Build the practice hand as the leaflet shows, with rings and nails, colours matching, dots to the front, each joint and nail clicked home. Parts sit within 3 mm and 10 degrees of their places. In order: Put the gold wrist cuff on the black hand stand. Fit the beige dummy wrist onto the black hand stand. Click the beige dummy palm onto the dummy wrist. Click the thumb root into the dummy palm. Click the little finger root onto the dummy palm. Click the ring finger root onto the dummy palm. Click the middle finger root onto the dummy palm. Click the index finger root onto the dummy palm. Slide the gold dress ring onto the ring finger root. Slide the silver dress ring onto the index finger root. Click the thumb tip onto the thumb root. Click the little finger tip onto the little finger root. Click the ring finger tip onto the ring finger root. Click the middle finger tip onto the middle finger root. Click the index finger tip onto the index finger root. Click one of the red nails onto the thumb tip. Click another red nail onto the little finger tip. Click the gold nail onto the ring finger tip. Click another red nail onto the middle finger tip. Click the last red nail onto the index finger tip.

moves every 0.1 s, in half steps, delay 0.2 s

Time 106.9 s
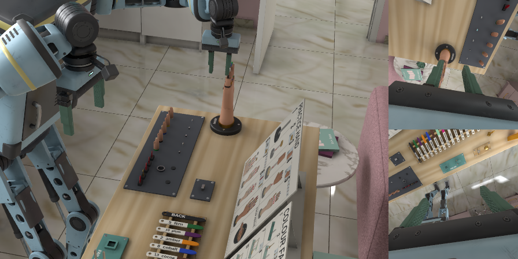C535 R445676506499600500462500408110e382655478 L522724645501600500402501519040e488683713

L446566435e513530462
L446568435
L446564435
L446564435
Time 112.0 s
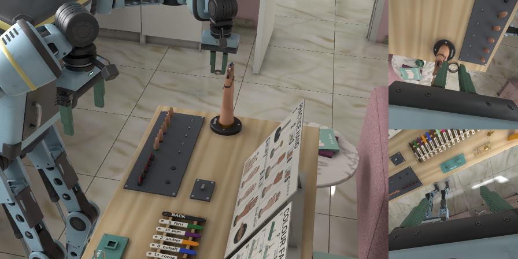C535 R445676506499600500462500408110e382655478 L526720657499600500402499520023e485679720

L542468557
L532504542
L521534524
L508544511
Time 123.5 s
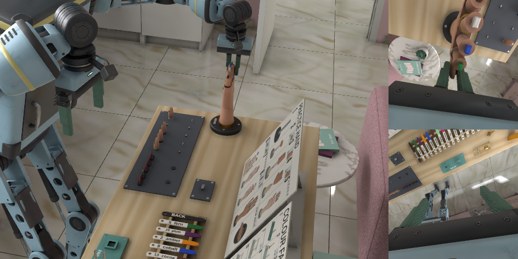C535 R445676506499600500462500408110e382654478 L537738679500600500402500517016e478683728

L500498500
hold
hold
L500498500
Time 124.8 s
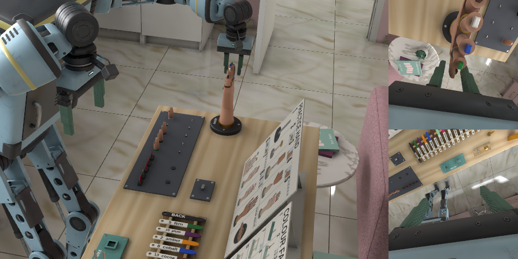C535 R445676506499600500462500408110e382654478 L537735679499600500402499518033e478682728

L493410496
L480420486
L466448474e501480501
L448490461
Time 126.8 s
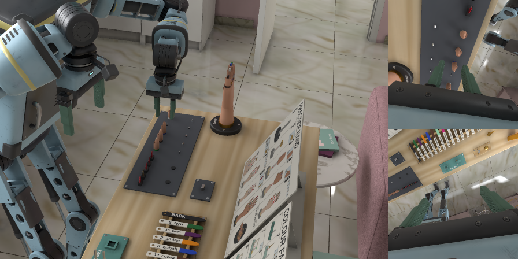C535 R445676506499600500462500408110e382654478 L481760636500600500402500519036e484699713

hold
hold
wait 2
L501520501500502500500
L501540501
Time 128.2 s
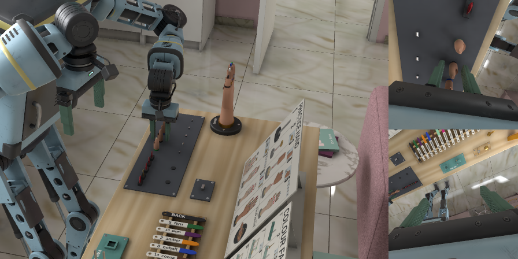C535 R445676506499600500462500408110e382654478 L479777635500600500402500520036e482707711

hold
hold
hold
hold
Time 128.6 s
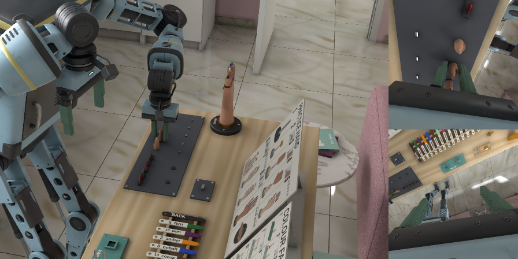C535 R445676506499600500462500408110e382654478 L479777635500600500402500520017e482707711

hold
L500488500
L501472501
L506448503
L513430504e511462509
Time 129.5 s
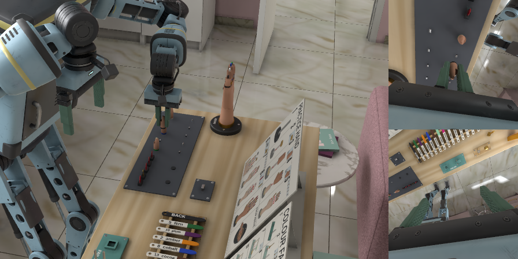C535 R445676506499600500462500408110e382654478 L484759637500600500402500520016e484697714

L576436524
L577436525
L576436527
L576436527
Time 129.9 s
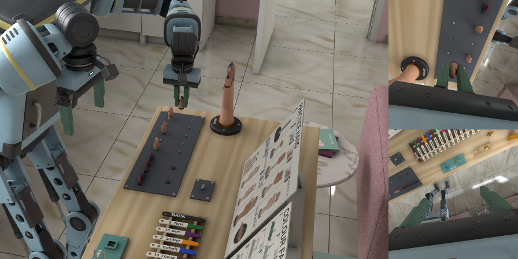C535 R445676506499600500462500408110e382654478 L500744642500600500402500520016e484689718

L576436524
L576436524
L576436524
L570440524e513470485
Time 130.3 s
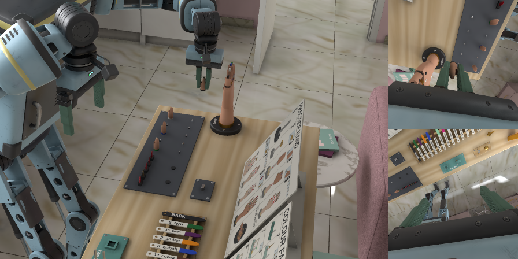C535 R445676506499600500462500408110e382654478 L517730648500600500402500520016e485683718

L559454521
L544476513
L524502507
L508520503500498500500
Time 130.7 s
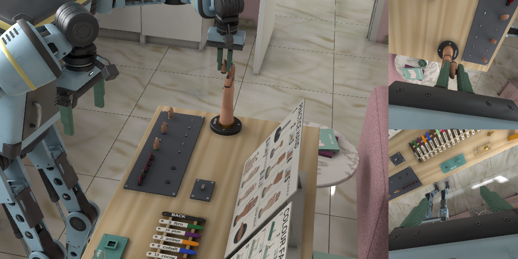C535 R445676506499600500462500408110e382654478 L531719653500600500402500520016e488679715

L501518501
L500506500
hold
hold
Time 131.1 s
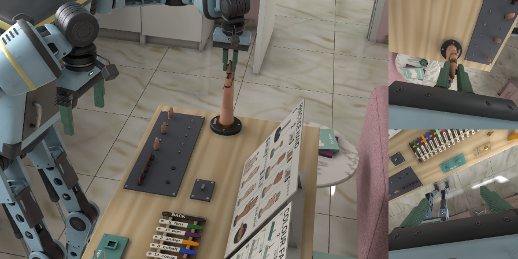C535 R445676506499600500462500408110e382654478 L533721654500600500402500519016e488680714

hold
L500508500
L497514500501502499500
L497518500
L500520500
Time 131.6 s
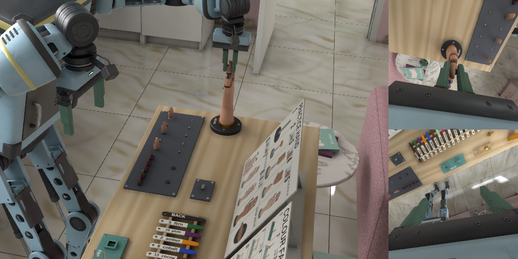C535 R445676506499600500462500408110e382654478 L533722653500600500402500519016e488680715

L500526500
L500530500
L501528501
hold
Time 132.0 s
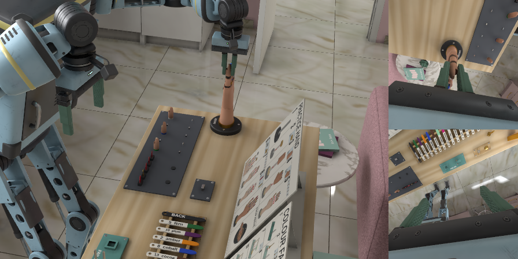C535 R445676506499600500462500408110e382654478 L532725653501600500402501520016e487681715

hold
L500510500
L500500500
L500498500
hold
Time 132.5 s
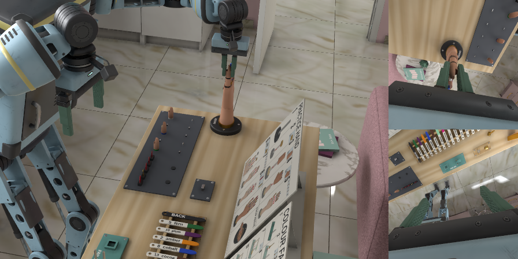C535 R445676506499600500462500408110e382655478 L532725653501600500402501520016e487681715

hold
hold
L500498500500500500517
hold
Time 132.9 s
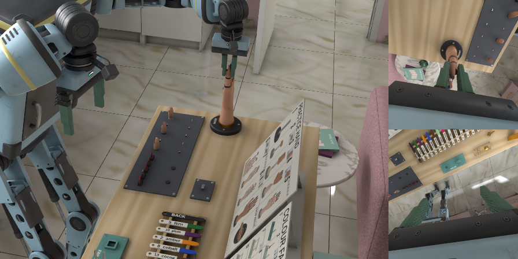C535 R445676506499600500462500408110e382654478 L532725653500600500402500520016e487681715

hold
hold
hold
hold
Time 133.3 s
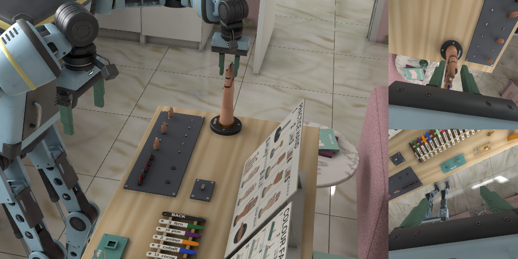C535 R445676506499600500462500408110e382654478 L532725653500600500402500520033e487681715

L500472500
L500442500
L494422503
L482424507
L463464514e487482524
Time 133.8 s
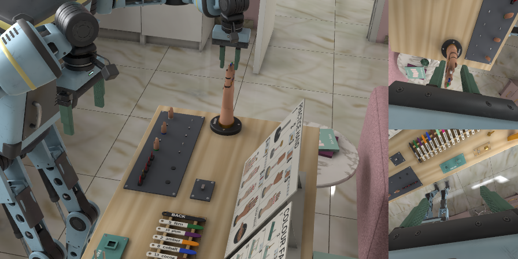C535 R445676506499600500462500408110e382654478 L532714654501600500402501520033e488678714

L446516522
L440556524
L437578524499500501503
L437586524
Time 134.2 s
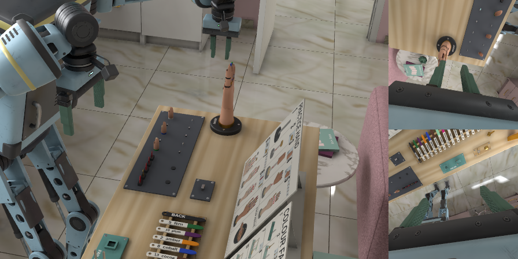C535 R445676506499600500462500408110e382654478 L521715658501600500402501520033e483677722

L437586524
L437584522
L437584522
L439584523
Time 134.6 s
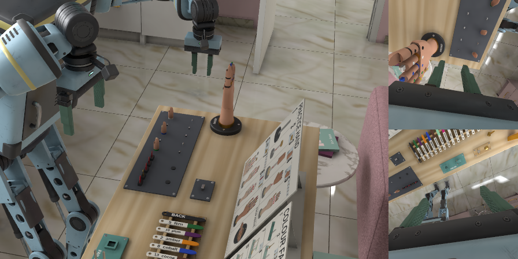C535 R445676506499600500462500408110e382654478 L508734663501600500402501520036e474682732

L439586523
L437586524
L442580523
L453564518
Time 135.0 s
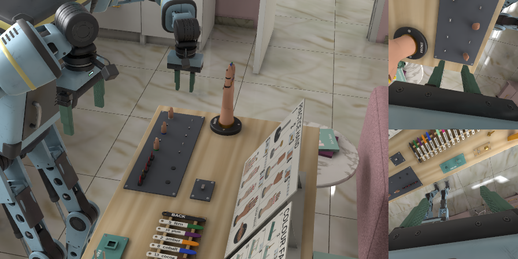C535 R445676506499600500462500408110e382654478 L494753668500600500402500520036e467684739

L464546512
L482524507
hold
hold
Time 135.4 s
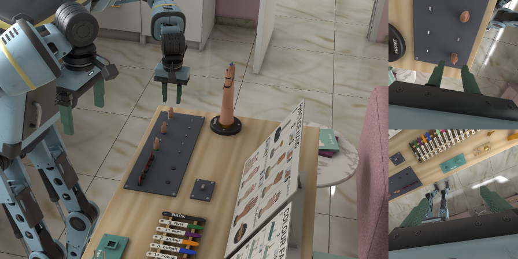C535 R445676506499600500462500408110e382654478 L486763671500600500402500520036e463686741

L500520500500498500500
L500540500e510510490
L500552500
L503550500
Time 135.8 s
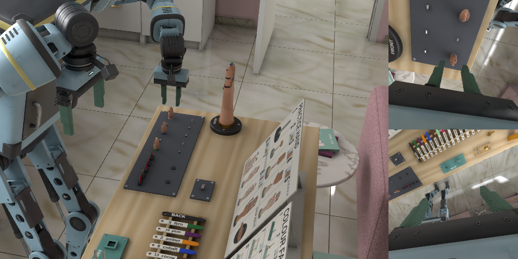C535 R445676506499600500462500408110e382655478 L486768671500600500402500520036e464687740

L500540500
L499526501
L500514500
hold
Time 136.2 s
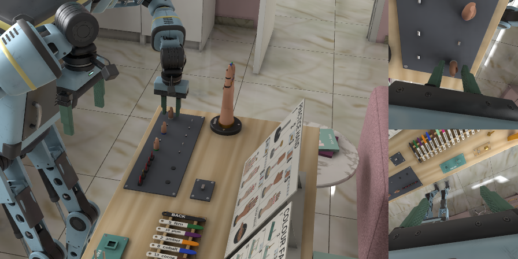C535 R445676506499600500462500408110e382655478 L486776671500600500402500519036e466690738

L500500500
L500498500500500500464
hold
L500500500
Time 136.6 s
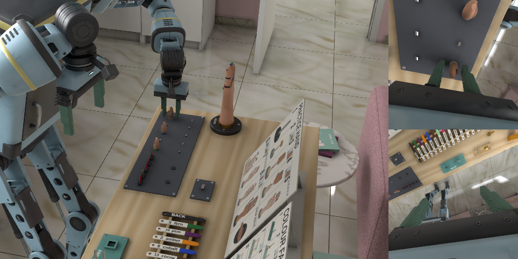C535 R445676506499600500462500408110e382655478 L486777671500600500402500520033e466690738

hold
hold
hold
L500488500
L500472500
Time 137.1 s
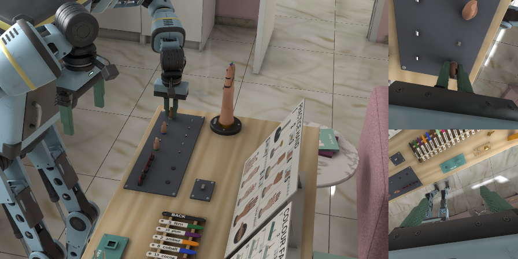C535 R445676506499600500462500408110e382655478 L486777671500600500402500520016e466690738

L503448500
L506430500
L513416496
L524410493501500501500
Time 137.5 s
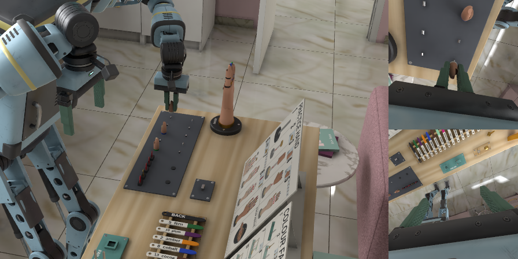C535 R445676506499600500462500408110e382655478 L487766671501600500402501520016e464686740

L540412492
L553416488
L565424484
L574430481
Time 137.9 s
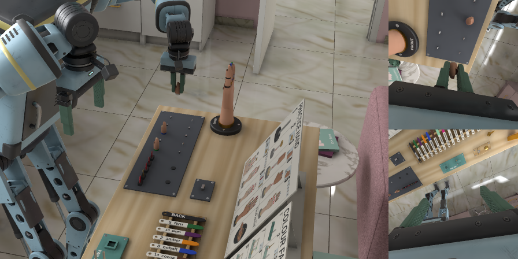C535 R445676506499600500462500408110e382655478 L495747669500600500402500519016e466682740

L577434481e540492464
L575436480e540488464
L577436481
L577438481
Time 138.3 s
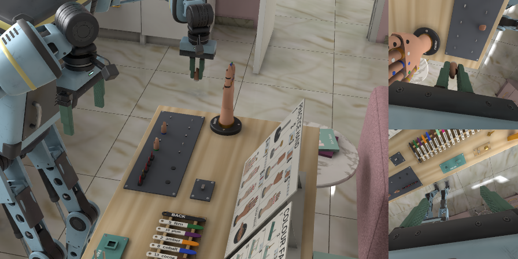C535 R445676506499600500462500408110e382654478 L511732665500600500402500519016e474681732

L577436481
L571440481
L558454485
L543476489
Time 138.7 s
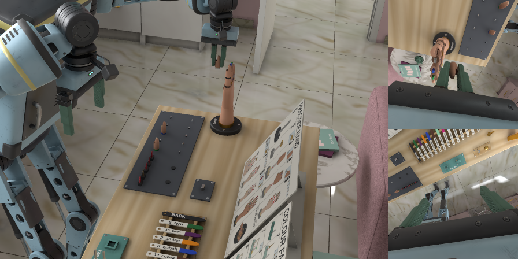C535 R445676506499600500462500408110e382655478 L528718661499600500402499519016e483678722

L523504495
L510520499
L501518501
hold
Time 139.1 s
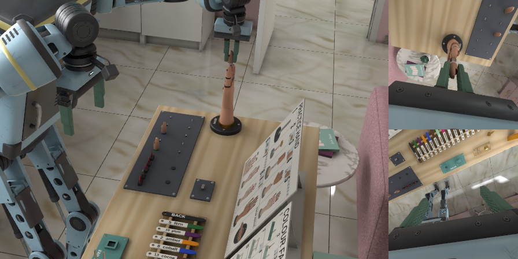C535 R445676506499600500462500408110e382655478 L534717659500600500402500519016e486678717

hold
hold
L499508499
L499516499
L500520500
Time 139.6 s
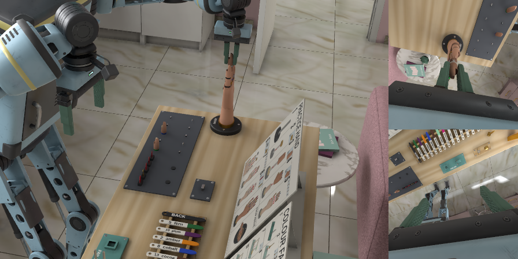C535 R445676506499600500462500408110e382655478 L534718659500600500402500519016e486679718

L500520500
L500524500
L500532500
L500530500500500500500
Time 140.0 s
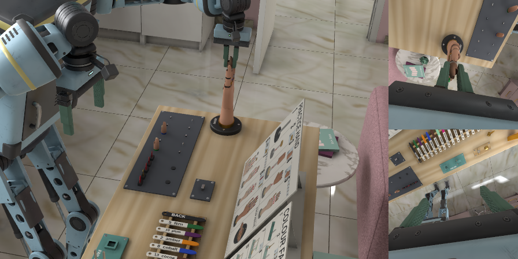C535 R445676506499600500462500408110e382654478 L533721659500600500402500519016e486680718

hold
hold
L500510500
L500500500
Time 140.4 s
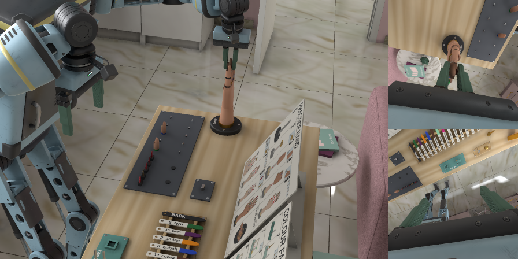C535 R445676506499600500462500408110e382655478 L533722659501600500402502519016e485680718

L500498500
hold
hold
hold
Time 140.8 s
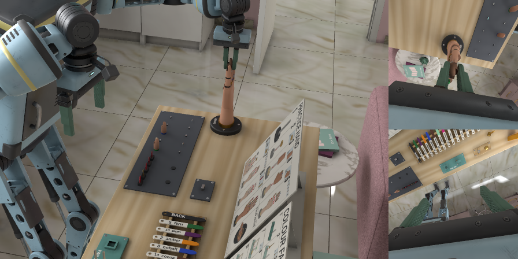C535 R445676506499600500462500408110e382655478 L533722659500600500402500519016e486681718

L500498500500500500517
hold
hold
hold
